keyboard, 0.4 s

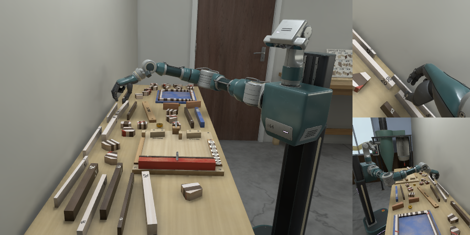R -271 390 1440, -24 97 -8, -93 -25 -28, 22, tips 15 28 124, 23 65 125, 7 65 125, -10 41 66, -21 39 60. Base. Camera 1316, 1 32 95, 100 -3 0

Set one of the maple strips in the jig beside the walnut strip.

> a46 f16 w91 i1 e13 x1
